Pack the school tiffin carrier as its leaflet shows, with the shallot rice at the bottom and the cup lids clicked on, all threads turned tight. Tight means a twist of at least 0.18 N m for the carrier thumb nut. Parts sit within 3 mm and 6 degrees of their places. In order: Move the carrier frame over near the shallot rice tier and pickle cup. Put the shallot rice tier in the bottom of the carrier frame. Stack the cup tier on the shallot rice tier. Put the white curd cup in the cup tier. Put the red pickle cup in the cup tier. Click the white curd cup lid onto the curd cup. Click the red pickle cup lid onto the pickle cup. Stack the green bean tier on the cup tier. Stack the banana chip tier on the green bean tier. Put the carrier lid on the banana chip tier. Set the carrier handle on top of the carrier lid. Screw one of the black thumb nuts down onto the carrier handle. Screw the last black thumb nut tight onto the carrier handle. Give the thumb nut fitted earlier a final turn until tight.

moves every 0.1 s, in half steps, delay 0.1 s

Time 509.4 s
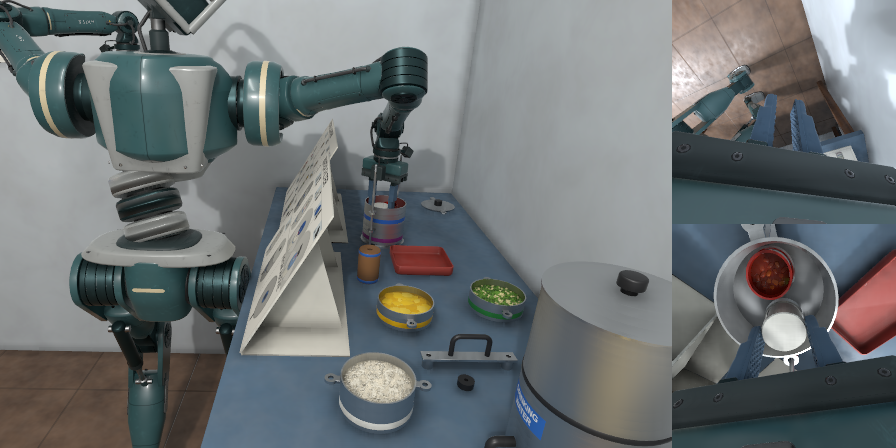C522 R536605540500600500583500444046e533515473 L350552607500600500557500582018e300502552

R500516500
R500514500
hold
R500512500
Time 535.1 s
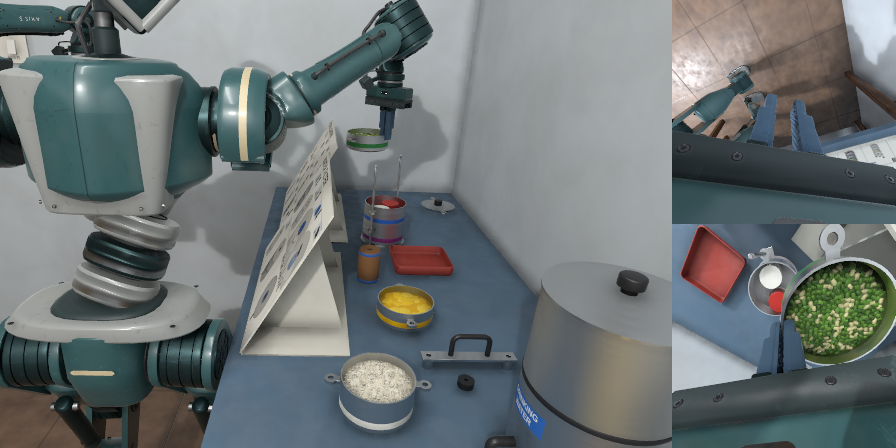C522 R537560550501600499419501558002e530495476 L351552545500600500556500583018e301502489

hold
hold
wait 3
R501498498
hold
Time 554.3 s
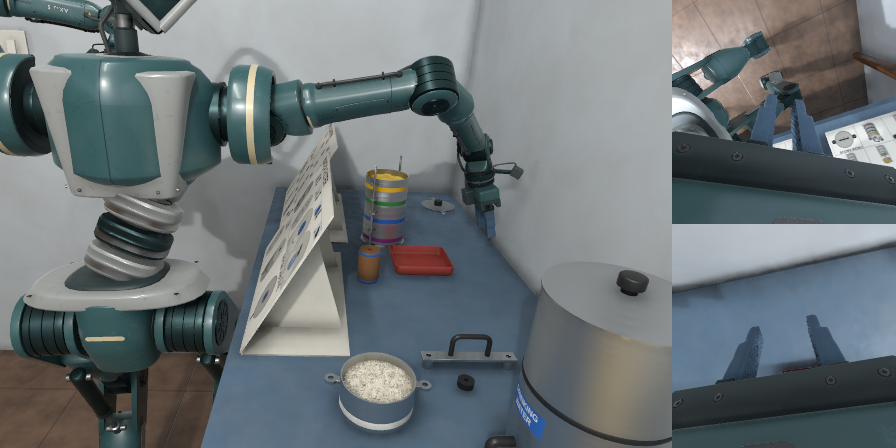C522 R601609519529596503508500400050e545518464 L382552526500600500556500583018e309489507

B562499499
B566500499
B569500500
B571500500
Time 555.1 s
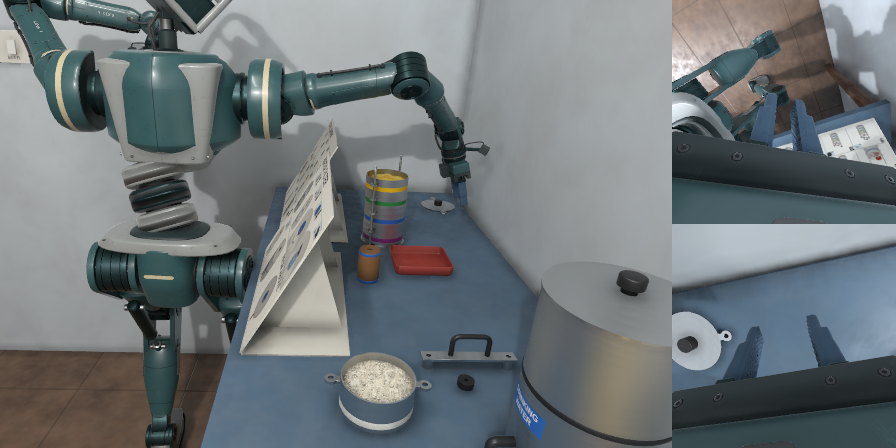C522 R599609581529596502508500400050e542518529 L380552588500600500556500583018e307489573

B561500500
B556499500
B550499500
B543500500
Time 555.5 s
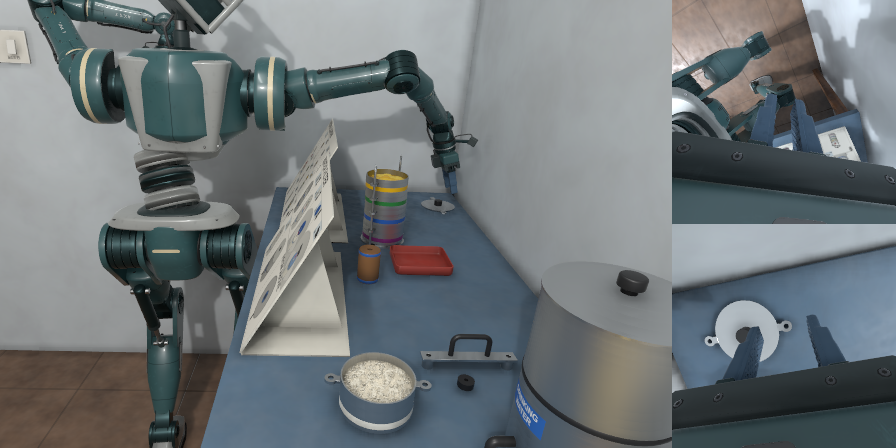C522 R598609604529596502508500400050e542518548 L379552611500600500556500583018e307489592

B537500499
B529500499
B521500500
B512500500
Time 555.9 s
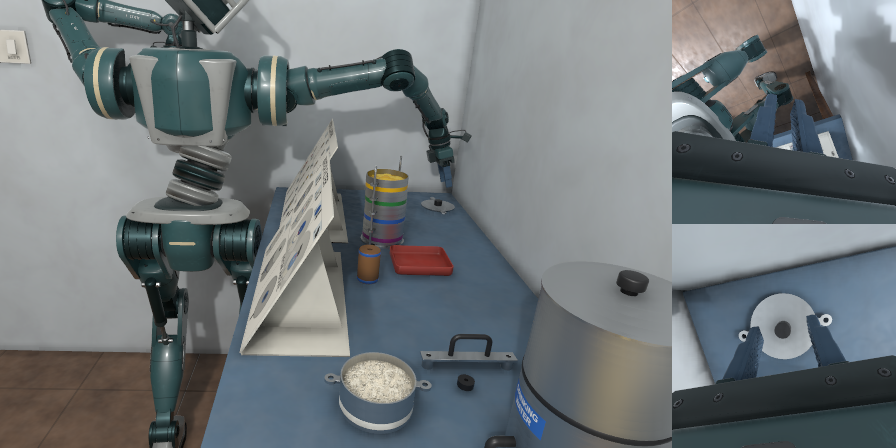C522 R598609619529596502508500400050e541518567 L379552626500600500557500582018e306489611

hold
hold
hold
hold
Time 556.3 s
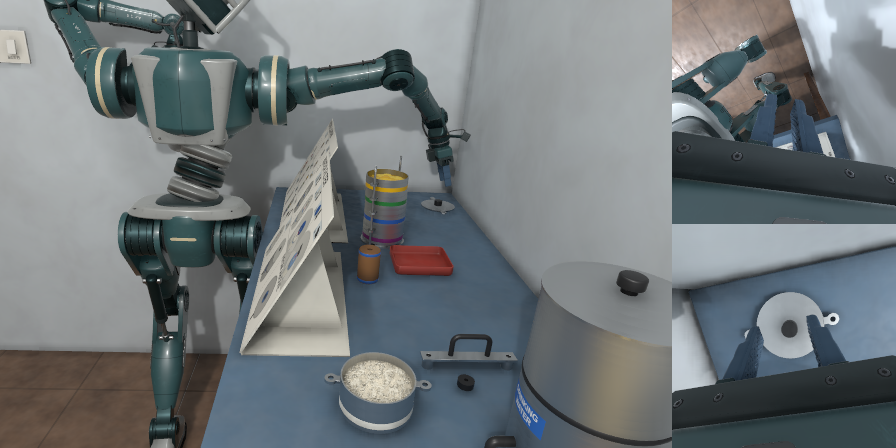C522 R598609620529596502508500400050e541518567 L379552627500600500557500582018e306489612

hold
hold
R494522499500500500495
R489544499500500500490
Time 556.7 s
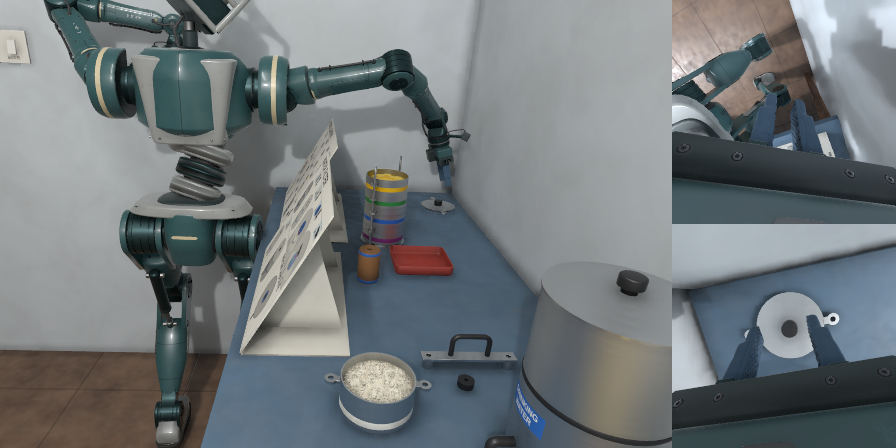C522 R597610620529596502508500400048e541518568 L379552627500600500557500582018e306489612

R487562499
R488566498501502498500
R492560498
R496544500
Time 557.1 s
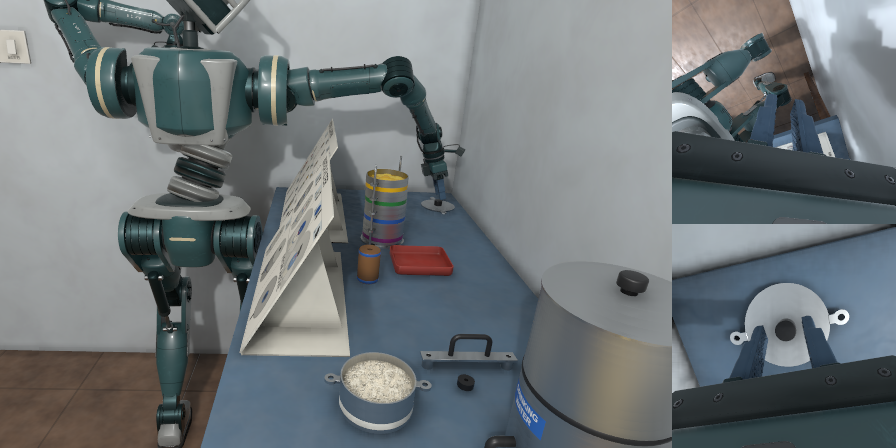C522 R595624619529596502507500400040e542524571 L379552627500600500557500582018e306489612

R500522500
R500506500
hold
hold
R500500500500500500472
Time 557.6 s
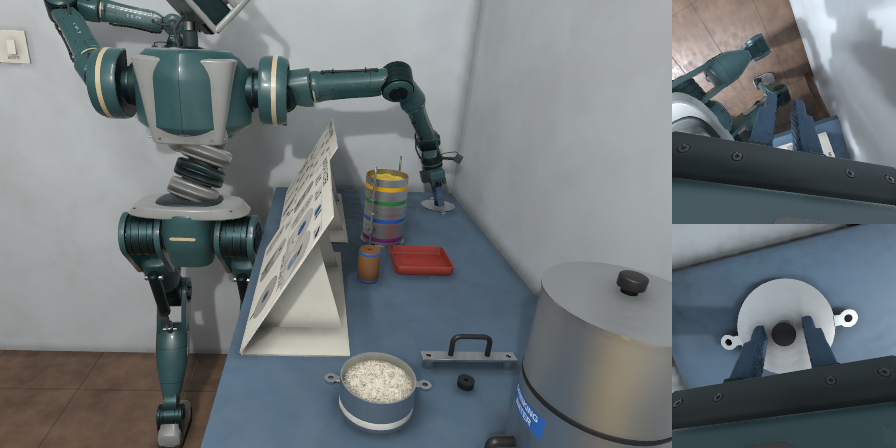C522 R594627619530596502507500400040e543526572 L379552627500600500557500582018e306489612

hold
hold
hold
hold
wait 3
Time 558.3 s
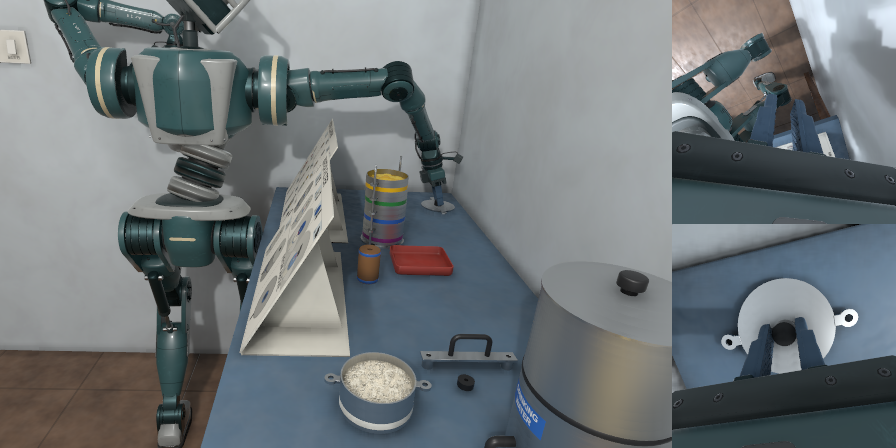C522 R594627619530596502507500400025e543526572 L379552627500600500557500582018e306489612

R500496500
R500478500
R494458499
R476438498500504500500
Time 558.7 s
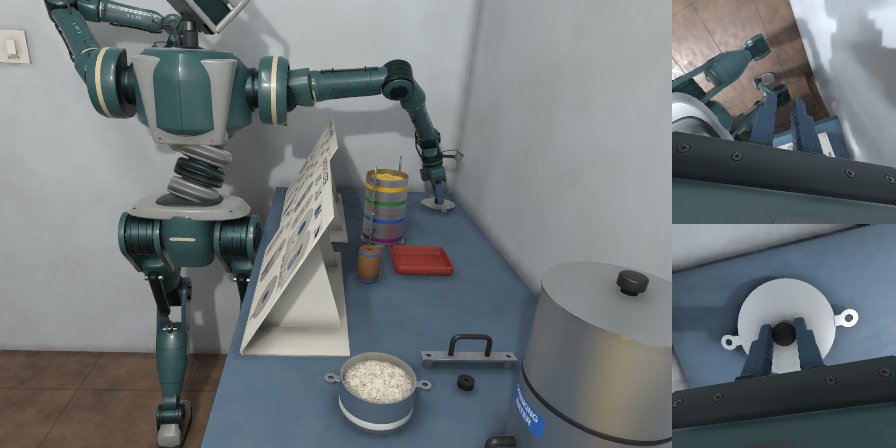C522 R594624619530595502507500400024e542524572 L379552627500600500557500582018e306489612

R458426497500510500500
R446416495499514502500
R438412493499516502500e476438464
R433408493499520502500
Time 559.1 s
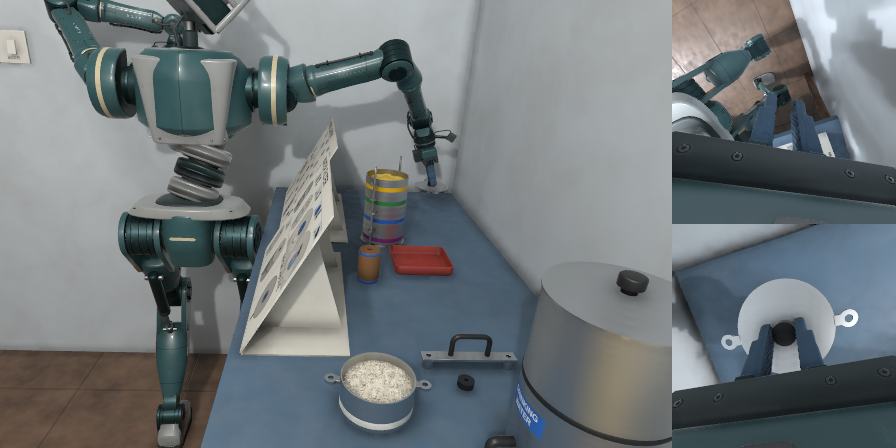C522 R583605618530595500498500400024e538509564 L379552627500600500557500582018e306489612

R433408493499522502500
R433408493497522501500
R433410493499522502500
R433408493499524502500
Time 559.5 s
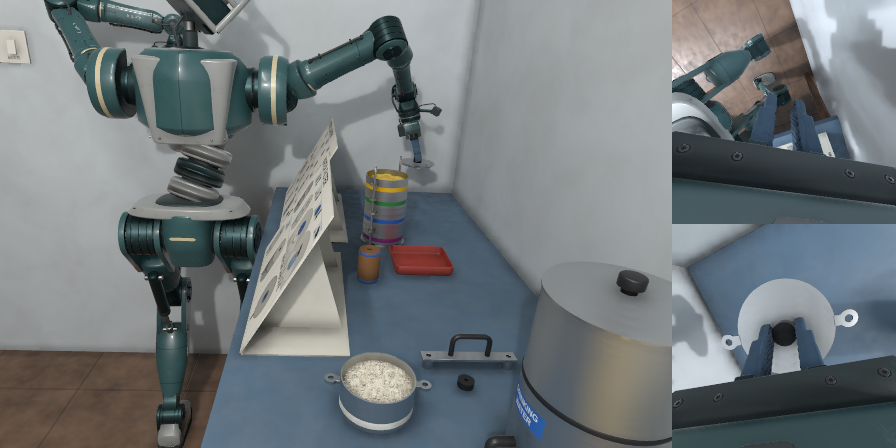C522 R571587617530595495483500401024e533499559 L379552627500600500557500582018e306489612

R435408494499524502500
R435410494499522502500
R437414495499518502500e474480472
R444422494500516500500e492506468
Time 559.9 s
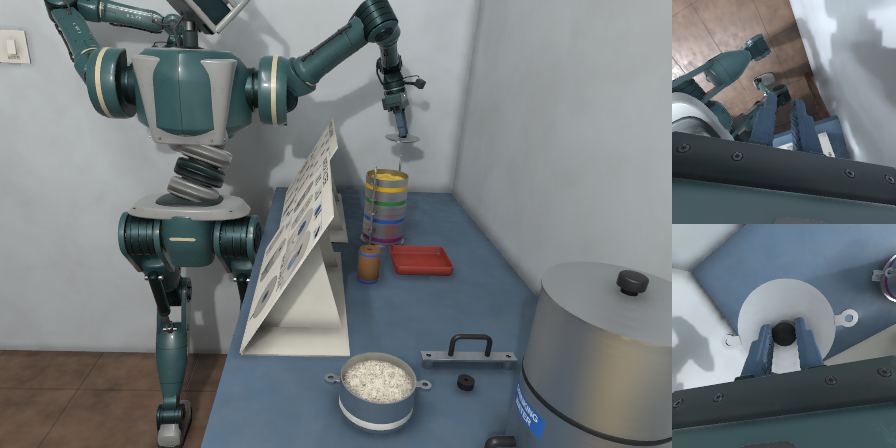C522 R555565616528595490466500406024e523488552 L379552627500600500557500582018e306489612

R452434496500512500500e507522472
R463450496499508502500e511524481
R474464497499506502500e512524491
R487480499e509514496
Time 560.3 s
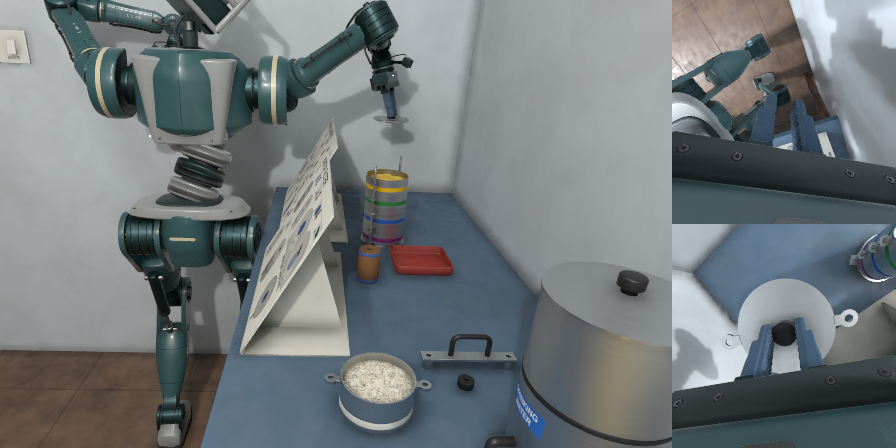C522 R547553615527595488459500409024e525493547 L379552627500600500557500582018e306489612

hold
hold
hold
B499500500
B495500499
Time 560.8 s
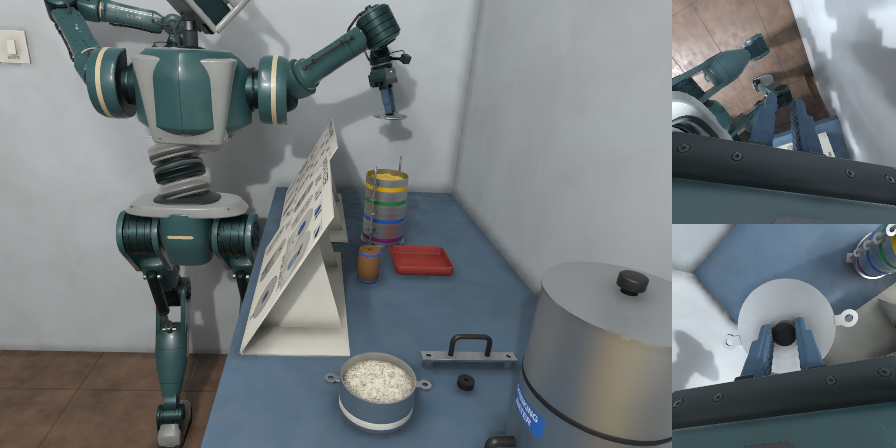C522 R546553615527595488459500409024e525493547 L379552627500600500557500582018e306489612

B487499497
B477499495
B468499493
B459499491
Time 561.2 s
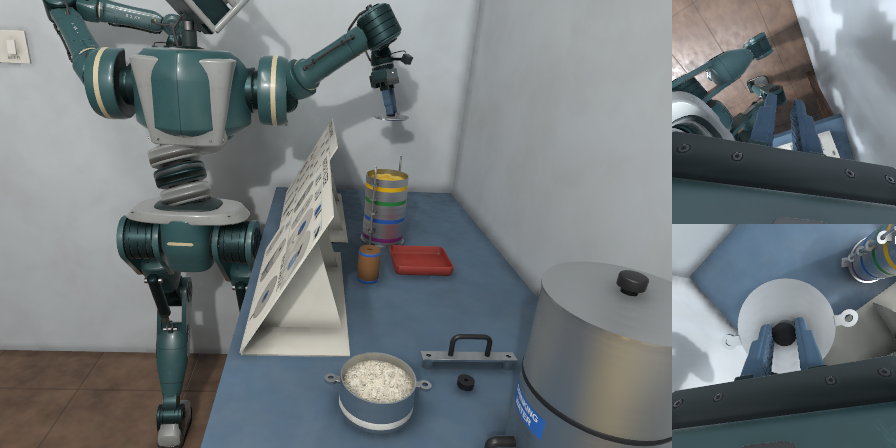C522 R547553609527595487458500409024e526493541 L380552622500600500557500582018e307489607

B452498489
B446498488
B440498487
B436498486
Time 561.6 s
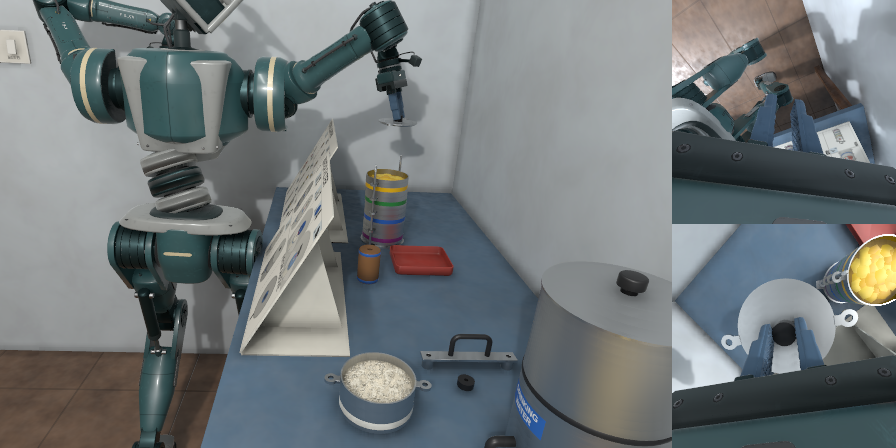C522 R551553580526596486455500411024e526493509 L384552600500600500560500580018e311489585

B433498485
B432498484
B431498484
B431498484
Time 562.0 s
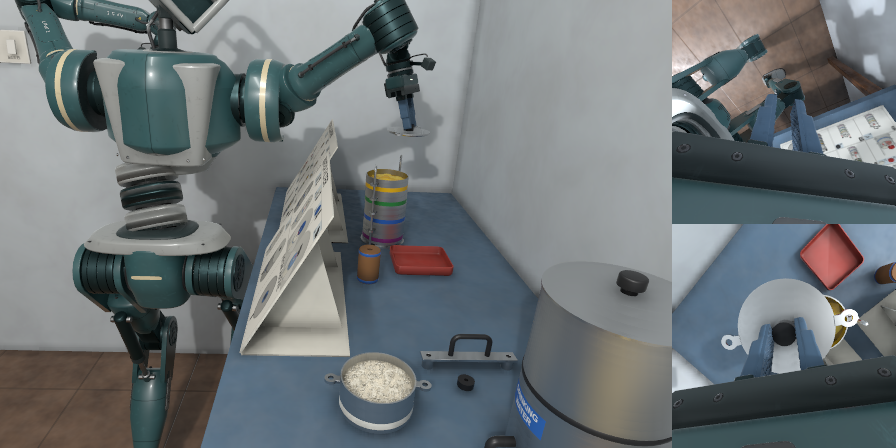C522 R553553549526596486451500413024e526493483 L387552575500600500563500577018e313489566

B434498485
B438498486
B442498487
B447498488
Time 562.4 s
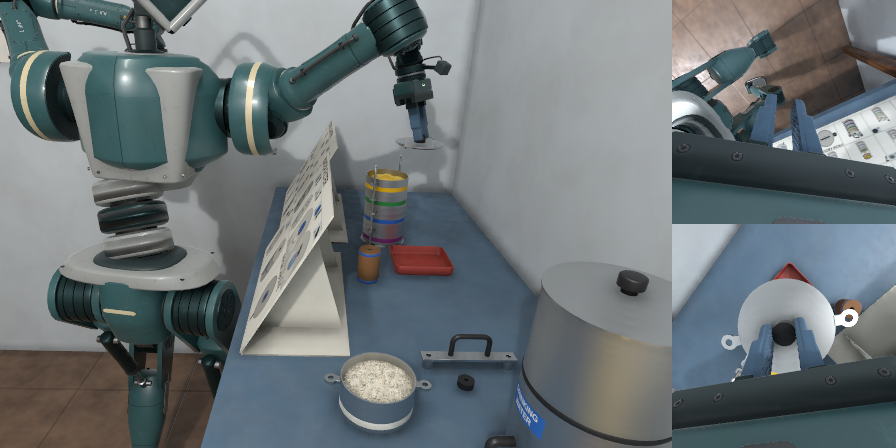C522 R554553509525596484447500415024e524493441 L389552544500600500567500574018e316489536

B455499490
B463499492
B472499494
B480499496
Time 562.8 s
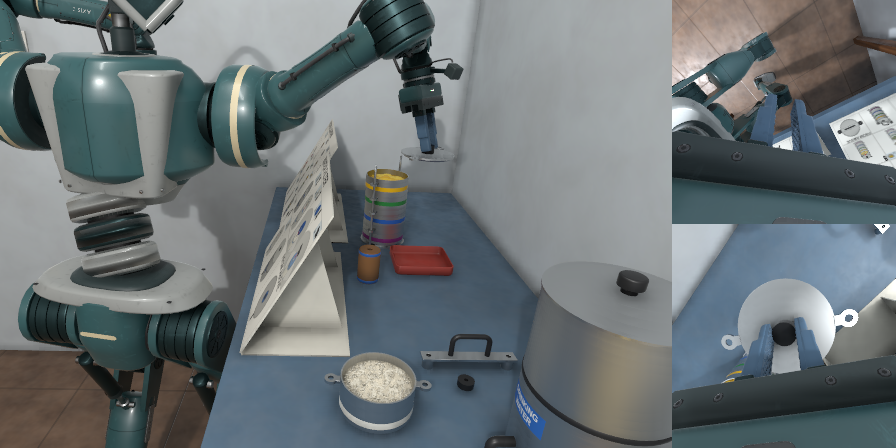C522 R554553488525596484445500417024e522493425 L390552527500600500569500572018e316489524

B489499497
hold
hold
hold
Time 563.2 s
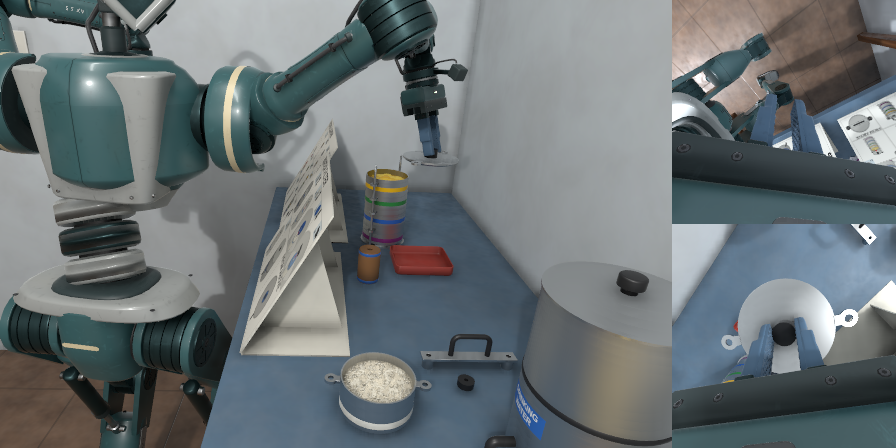C522 R554553481525596483444500417024e521493418 L391552522500600500570500572018e316489520

hold
hold
hold
hold
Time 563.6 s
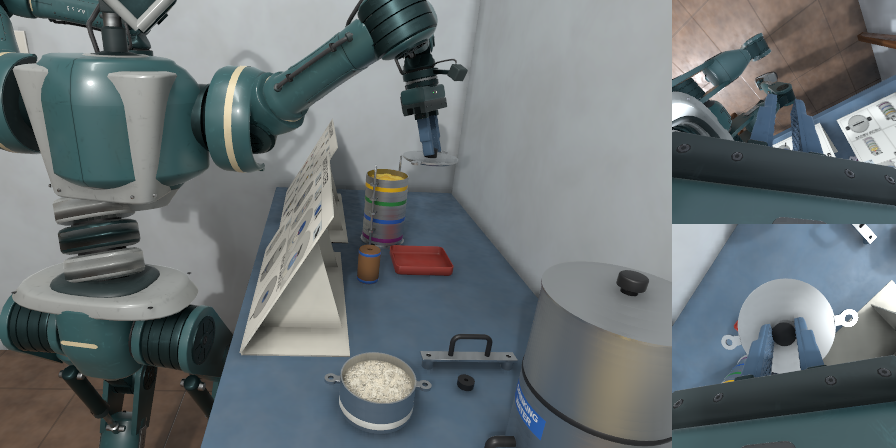C522 R554553482525596483444500417024e521493418 L390552522500600500570500572018e316489520

R497500520
R496500541
R495500564
R493500580
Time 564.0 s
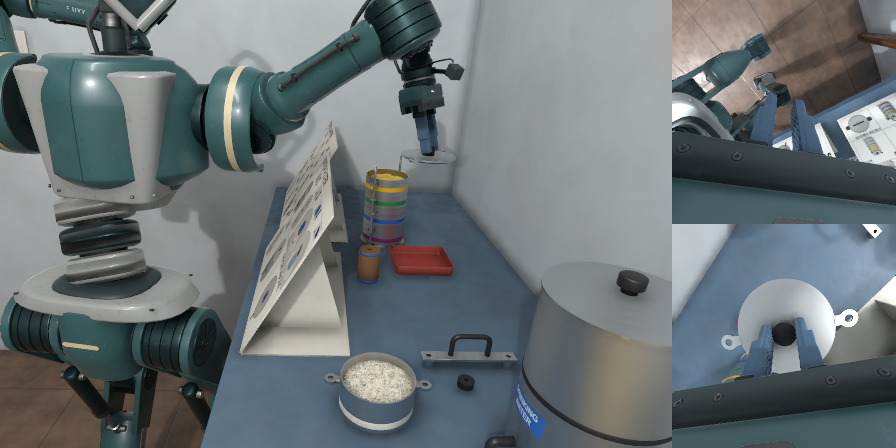C522 R553553487524595483444500417024e524493422 L390552522500600500570500572018e316489519

R493500595
R492500603
R491504607
R489512606
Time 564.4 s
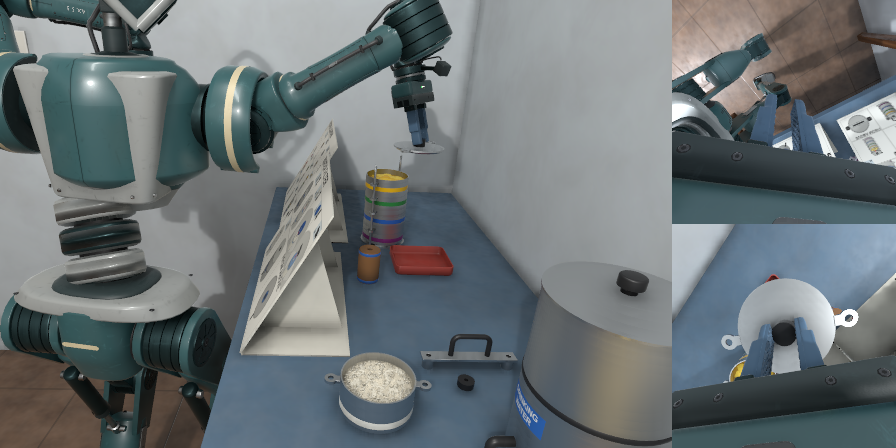C522 R552553508524595483443499418024e532495440 L391552522500600500570500572018e316489519

R489526604
R490536596
R491542581
R492538567
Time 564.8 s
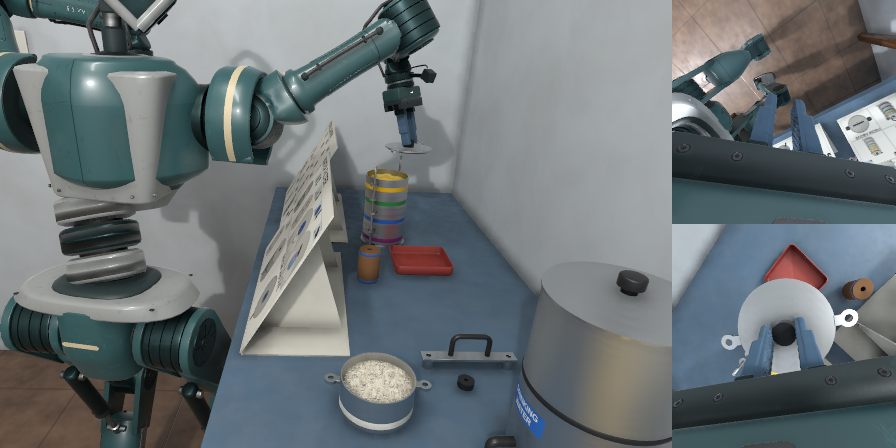C522 R550559529525595482443499418024e531493463 L390552522500600500570500572018e316489519

R495530551
R496522535
R498510518
hold
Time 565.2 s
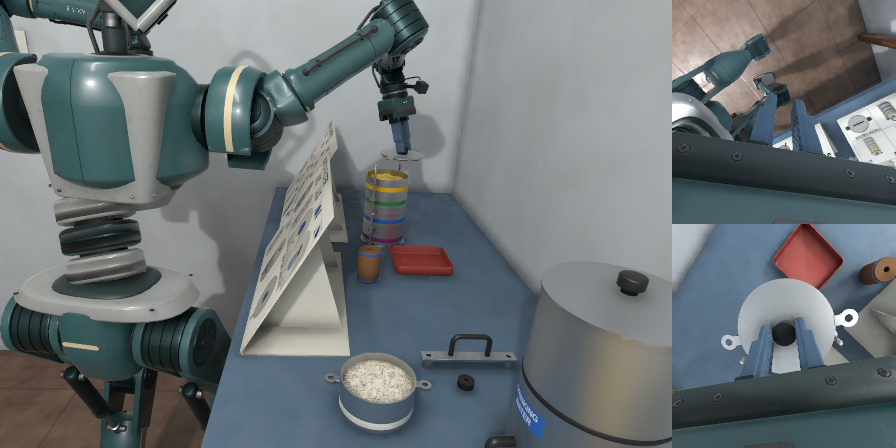C522 R549565539525595483443500418024e529494475 L390552522500600500570500572018e316489519

hold
hold
R486500510502500501500
R469502521
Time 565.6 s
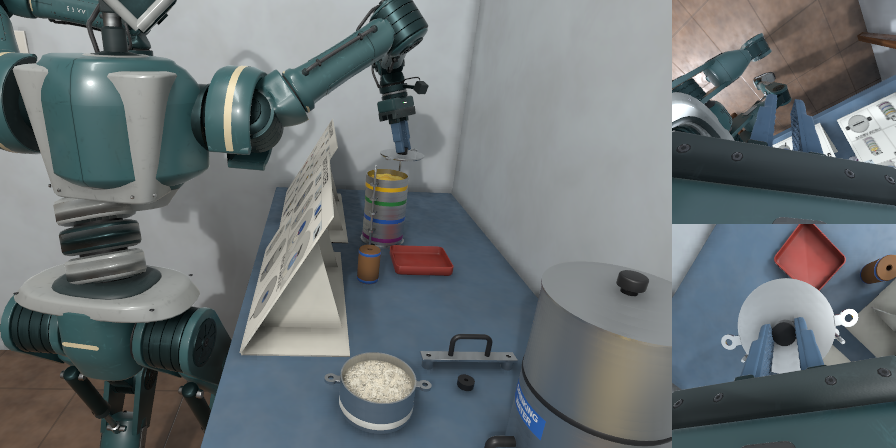C522 R548565540525596484443501418024e528494476 L391552522500600500570500572018e316489519

R464508526502500501500
R471516522503500503500
R485520512
R495522502
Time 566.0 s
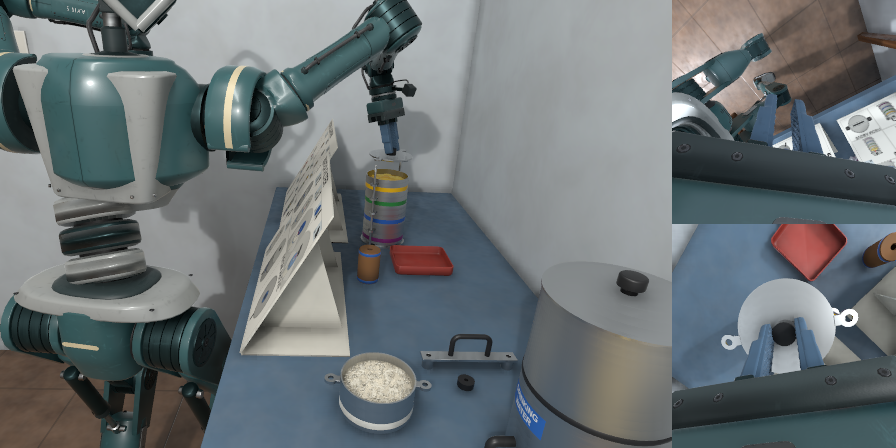C522 R542567544524596486444501417024e527493480 L390552522500600500570500572018e316489519

R498522499
R500518500
R500510500
hold
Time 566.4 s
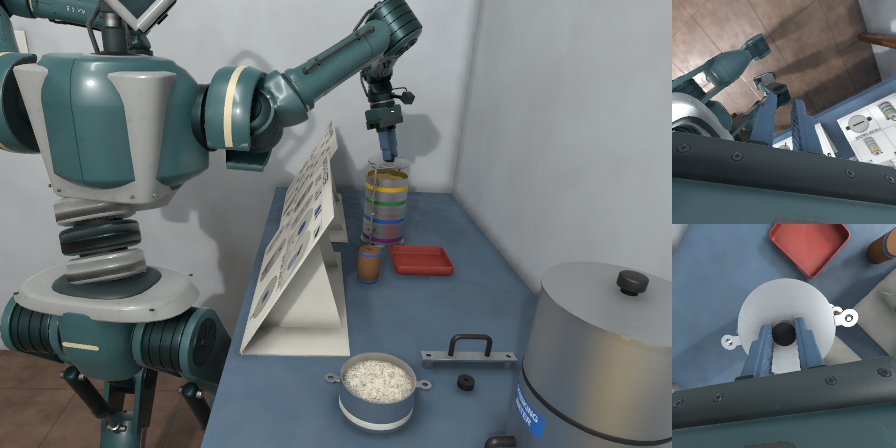C522 R542572544523596486444501417024e527494481 L390552522500600500570500572018e316489519

R500500500
hold
R500502500
R500514500501500498500
R502528501
R501530503
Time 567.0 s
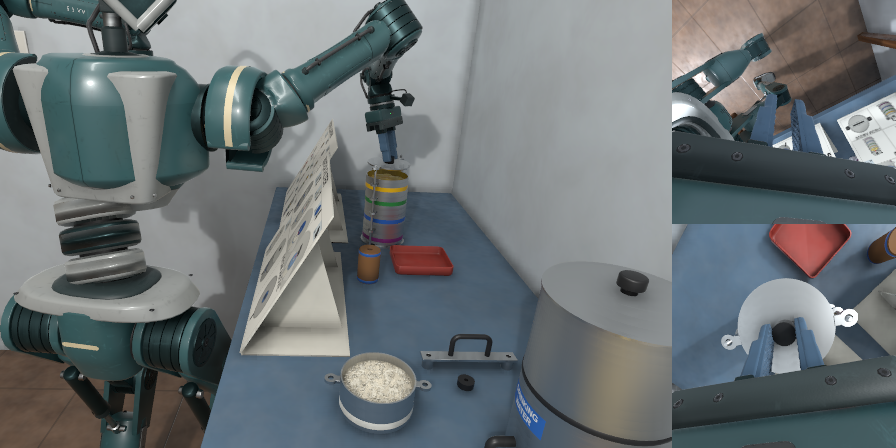C522 R542573544524596486444502418024e527495482 L390552522500600500570500572018e316489519

R499526502
R500522500
R500518500
R500510500
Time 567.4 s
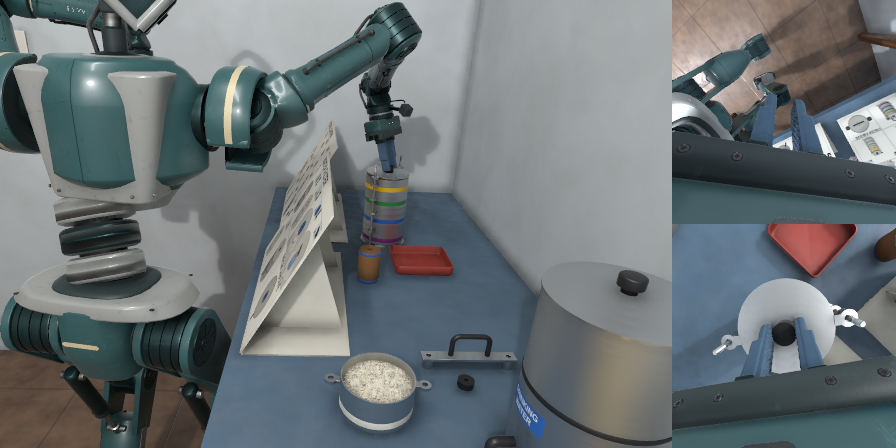C522 R542580544524596486444502417025e528497484 L390552522500600500570500572018e316489519

hold
hold
R500500500
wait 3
R500500500500500500511
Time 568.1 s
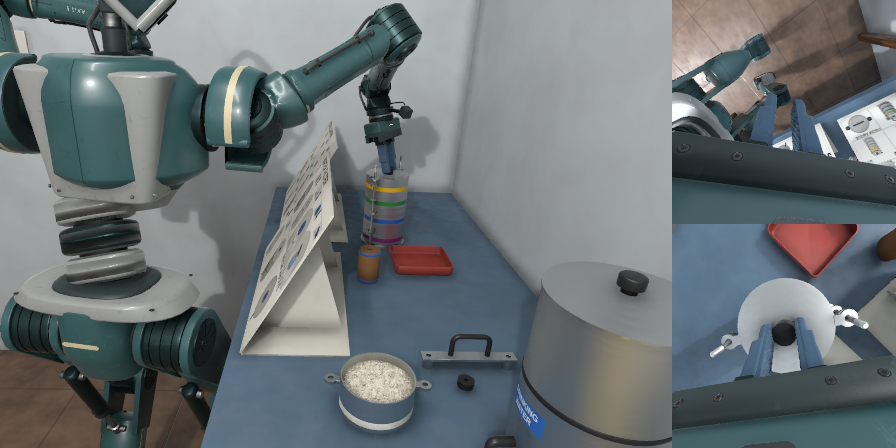C522 R542580545524596486444502417024e528497484 L390552522500600500570500572018e316489519

hold
hold
hold
R500492500
R500474500
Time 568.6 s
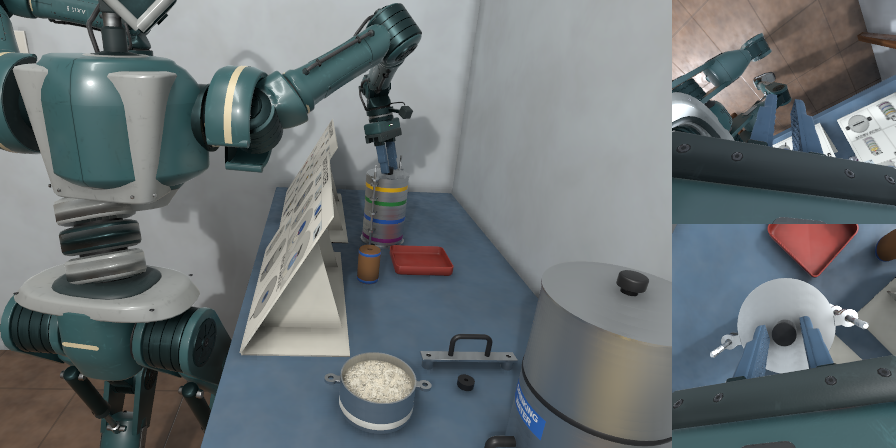C522 R542580544524596486444502417035e528497484 L390552522500600500570500572018e316489519

R506456496
R520442484500502500500
R544448464500506500506
R572470440501512503500
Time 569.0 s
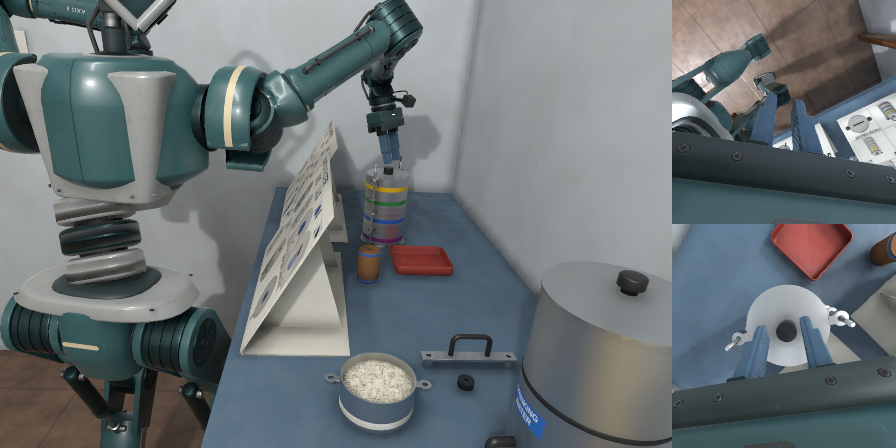C522 R544571543524596486443502418035e528494480 L390552522500600500570500572018e316489519

R589492421503516503505
R590498406503518503500
R578498398503520503506
R560500394503522503500e518528405
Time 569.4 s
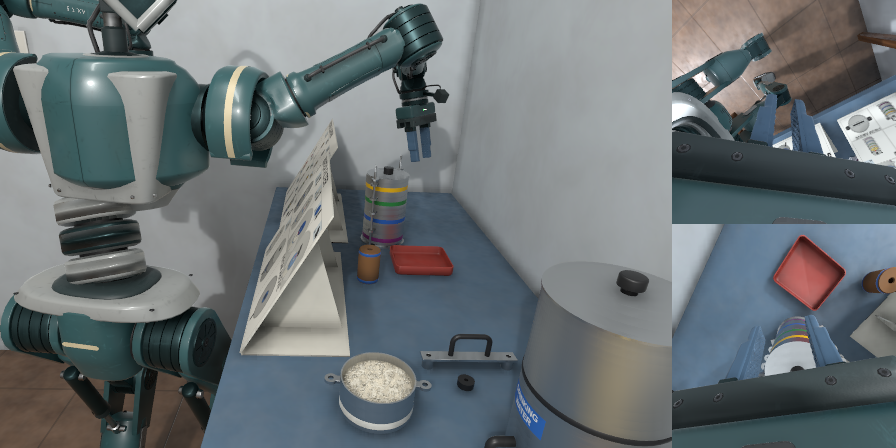C522 R560568527520597485435502424046e535499463 L391552522500600500570500572018e316489519

R545502395502520505507e501510411
R535500392503522503500e486492413
R529498385503524503506e474478415
R525498378505526504500e463470417
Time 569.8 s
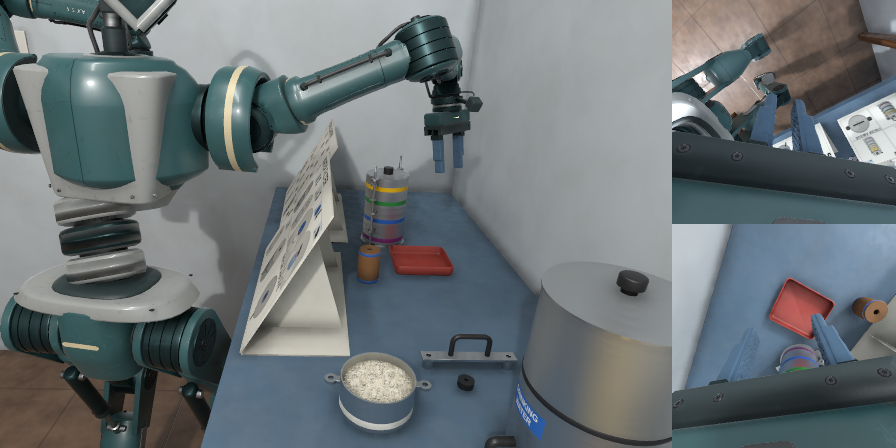C522 R571568504514598486424502435059e536502443 L390552522500600500570500572018e316489519

R525498373505526504507e457470422
R524498371505526504500
R521500372505526504507
R519506371507528505500
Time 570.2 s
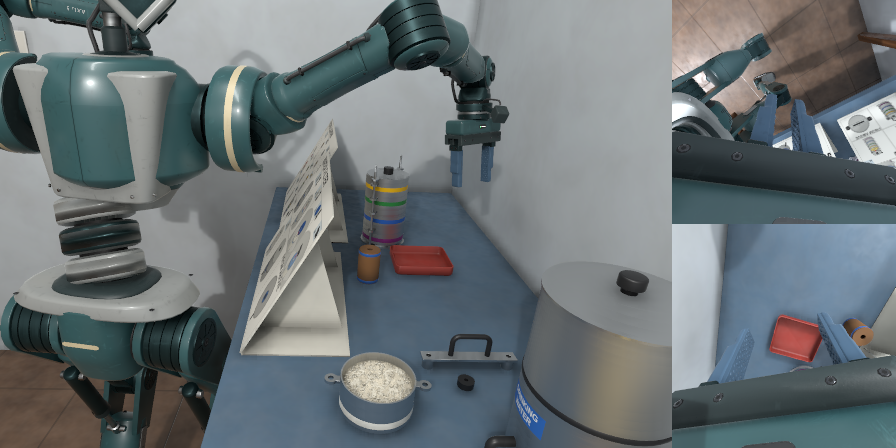C522 R576568478509599488413502451072e527496425 L390552522500600500570500572018e316489520

R514514374507526505506
R505528375505526504500
R495540380506526502506
R484554388506524502500
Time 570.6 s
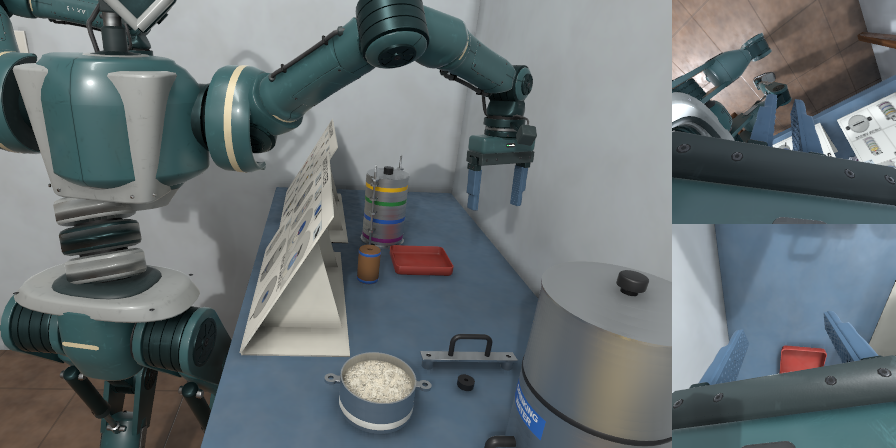C522 R579571450504600492405501469085e518496411 L390552522500600500570500572018e316489520

R475568396506522502504
R466578408506522502500
R461584417506520502503
R463578430504516501500
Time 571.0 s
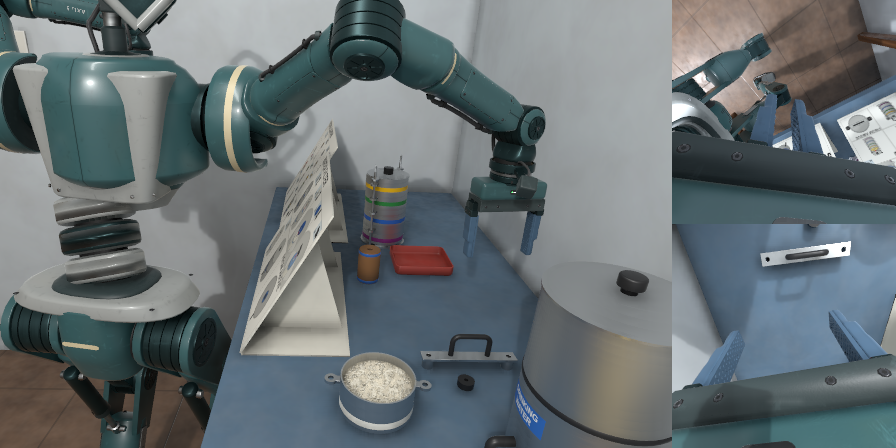C522 R574586427501600497401501486095e510500400 L390552522500600500570500572018e316489520

R467568442502512501500
R475552455502510501500
R483534469e495500496
R491518482500502500500e500490506
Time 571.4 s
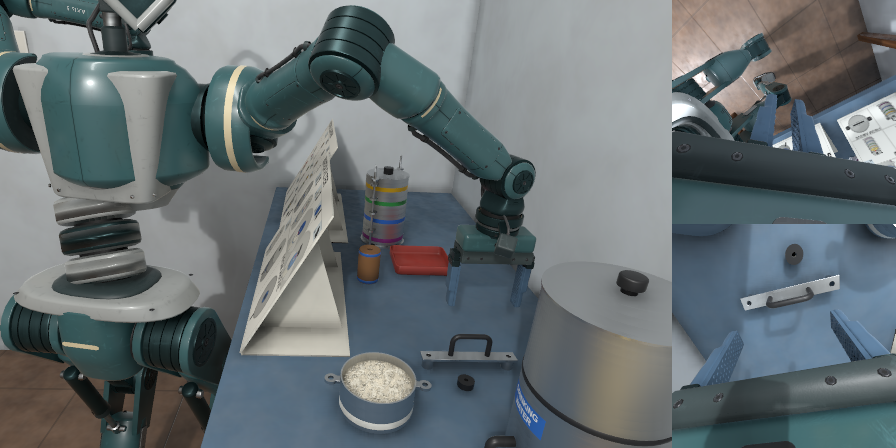C522 R566602413500600500400500496098e506504395 L390552522500600500570500572018e316489520

hold
hold
hold
R497522501500500500495e512498508
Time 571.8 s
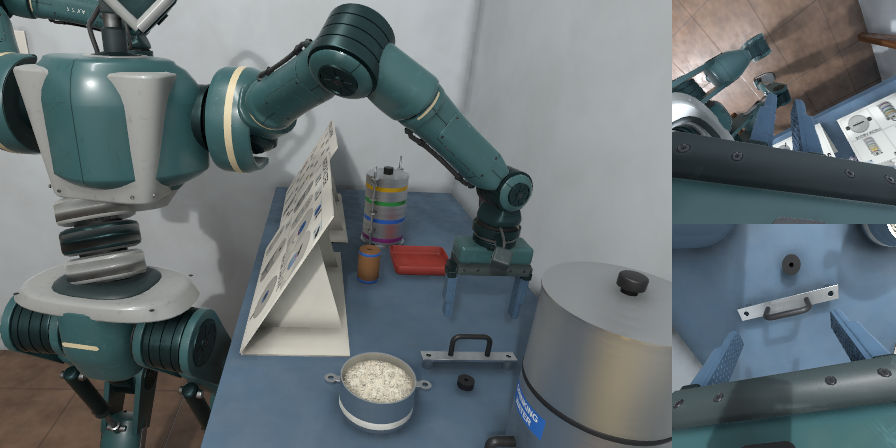C522 R565603412500600500400500497098e506504395 L390552522500600500570500572018e316489519

R494548504500498500493e528502518
R496560505e538504526
R499560502e537514521
R500554500e528522512
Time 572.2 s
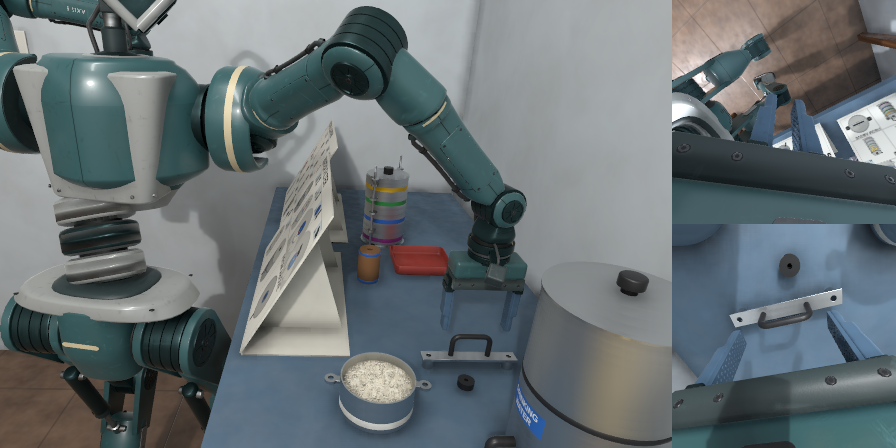C522 R564611412500600500400500496091e511504399 L390552522500600500570500572018e316489519

R500544500e520524505
R500522500e510514501
R500506500e502502501
Re500500500
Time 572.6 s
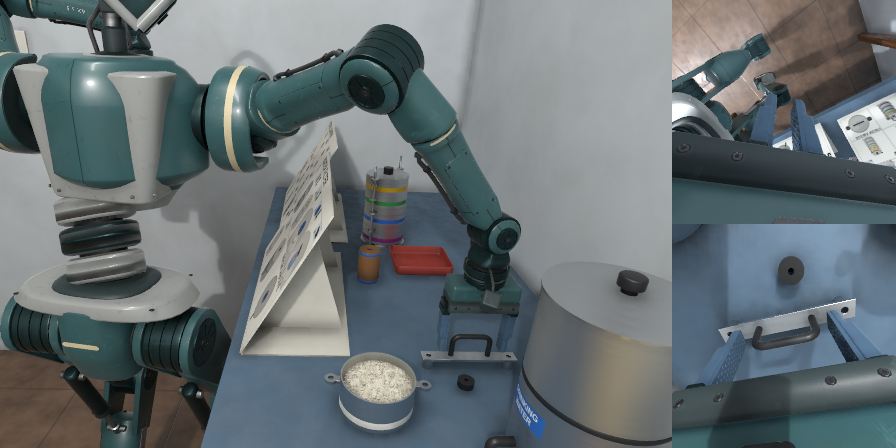C522 R564620412500600500400500495091e516508400 L390552522500600500570500572018e316489519

hold
R500500500500500500466
hold
hold
hold
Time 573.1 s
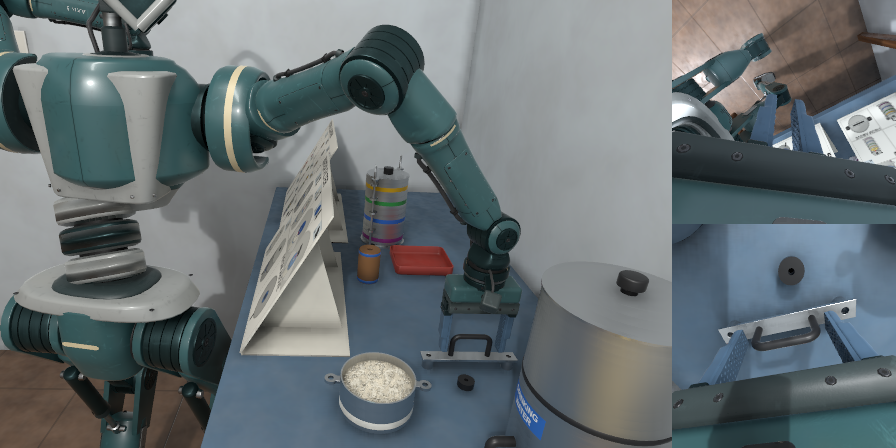C522 R564620412500600500400500495077e516508400 L390552522500600500570500572018e316489519

hold
hold
R500496500
R499478504
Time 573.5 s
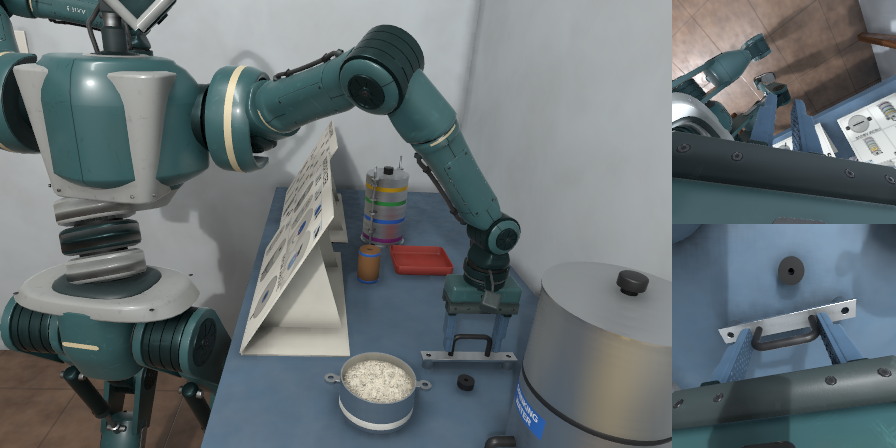C522 R564620412500600500400500495071e516508400 L390552522500600500570500572018e316489519

R497458514500498500500
R494450542500494500500
R489452575500488500500
R486452595500484500500
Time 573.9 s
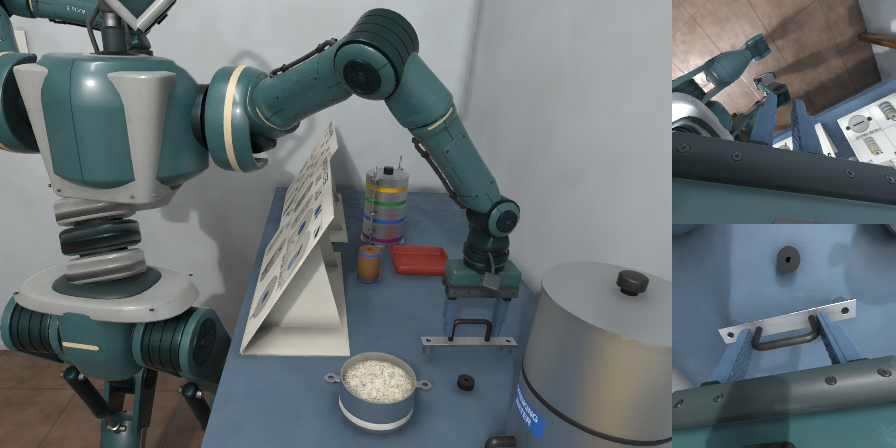C522 R564613417500600500400500493071e514503401 L390552522500600500570500572018e316489520

R486450603502482501500
R485448605502480501500
R485448605500478500500
R484448607500476500500
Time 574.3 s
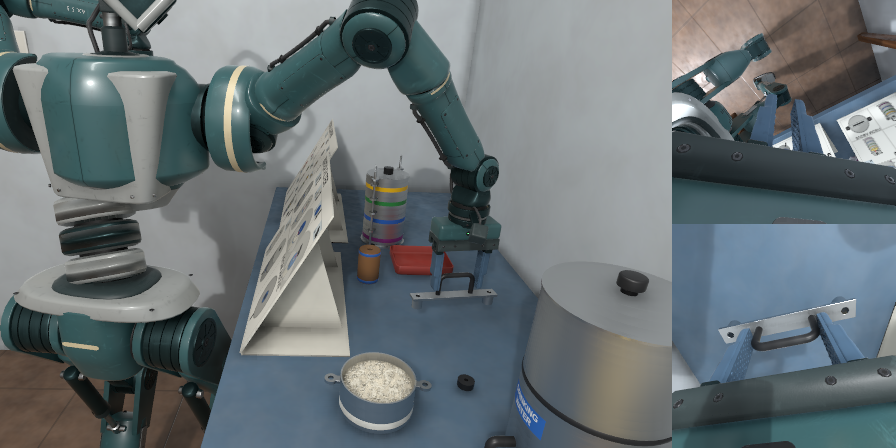C522 R561602438501600500402501480071e515494409 L390552522500600500570500572018e316489520

R485450605502476501500
R487450605502474501500e517498523
R486450607500474500500
R484450607500472500500
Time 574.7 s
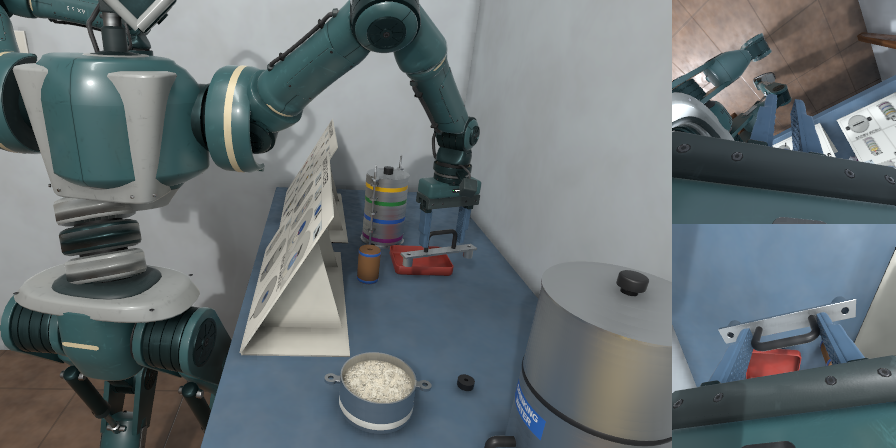C522 R558591461501600500407501463071e517491415 L390552522500600500570500572018e316488519

R484448607500472500500
R487448605502474501500
R487450605502474501500
R486448607500474500500
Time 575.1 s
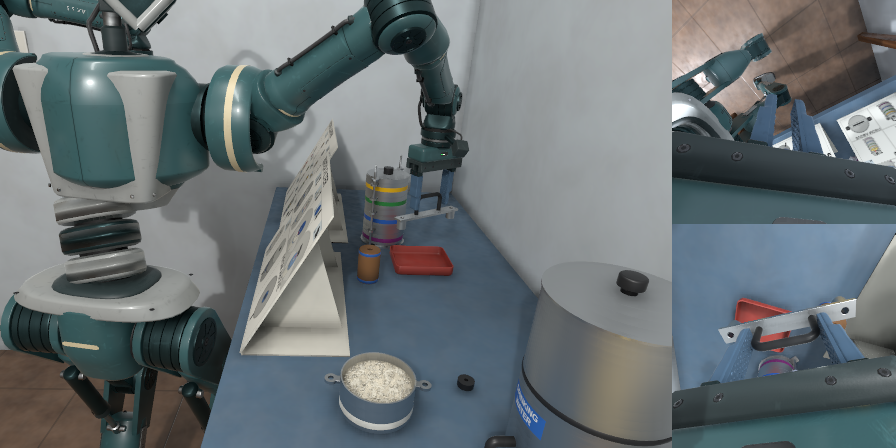C522 R555580484501600500416501445071e524492424 L390552522500600500570500572018e316488520

R485448605500474500500
R484448607502474501500
R486450607502476501500
R486450607500478500500e520510588
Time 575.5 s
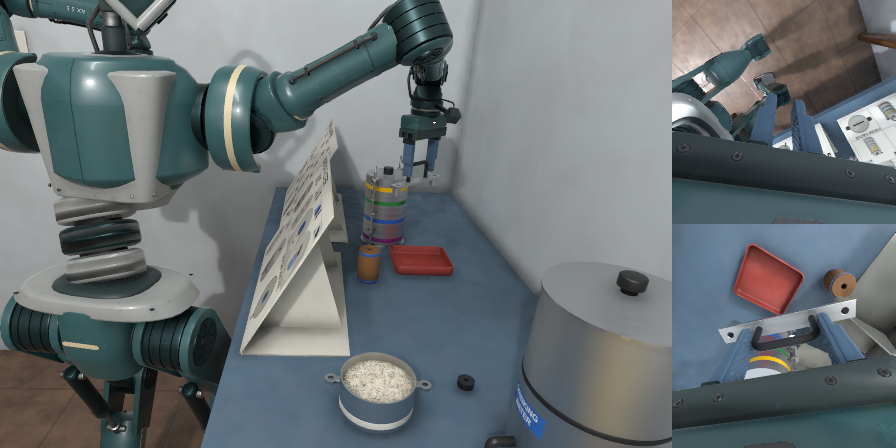C522 R551567510500600500430500428071e534498441 L390552522500600500570500572018e316488520

R486452607503480499500e503488594
R484458600503482499500
R484470588502486501500
R488490566502490501500
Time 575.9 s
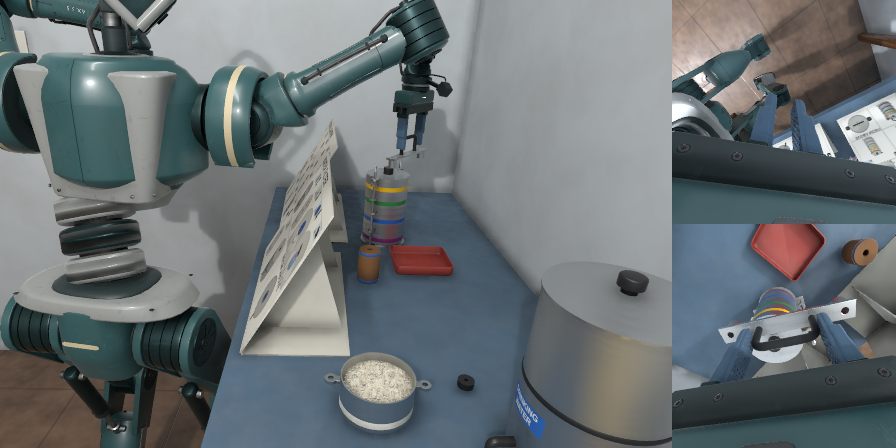C522 R549558532500600499440500420071e533494461 L390552522500600500570500572018e316488519

R493504544503492499500
R497504522
hold
hold
